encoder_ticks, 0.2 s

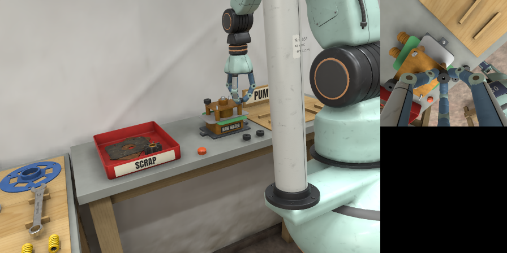R joints 0 12 121 1 41 169, 385 -1 110, -1 1 -100, -98 -18 1, 19, tips 0 -18 146, 16 8 147, -15 9 146. Torso joints 280. Base. Camera -411 515 408, 86 -35 -38, -41 -91 -9
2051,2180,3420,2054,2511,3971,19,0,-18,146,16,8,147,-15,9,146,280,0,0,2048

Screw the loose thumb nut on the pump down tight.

2049,2181,3419,2054,2511,3950,6,0,-17,146,14,7,146,-13,8,145,280,0,0,2048
